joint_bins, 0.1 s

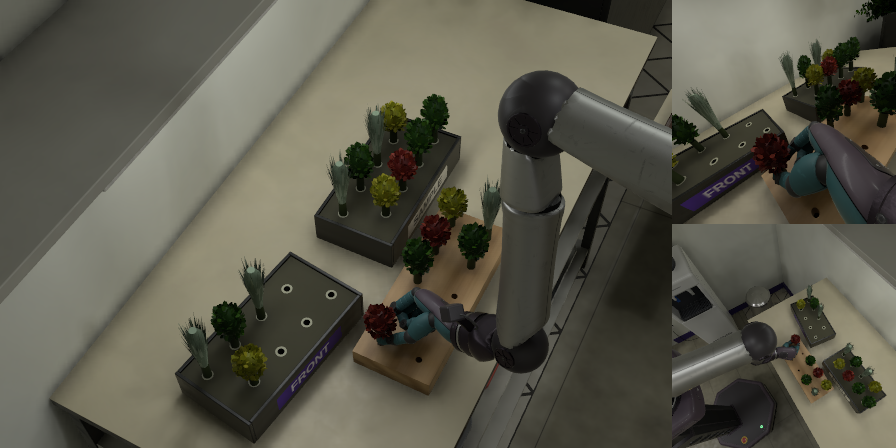R joints 13 89 15 101 9 -73 50, 573 8 68, 70 39 -60, 49 -87 1, 1, tips 15 35 124, 16 58 126, 7 44 66, -10 40 59, -21 38 54. Torso joints 892. Base. Camera 282 682 1257, 29 -55 -78, -91 -40 -6

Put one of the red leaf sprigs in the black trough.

129 122 129 134 130 129 127 0 128 128 128 128 128 128 128 128 128 128 128 128 128 128 128 128 128 128 128
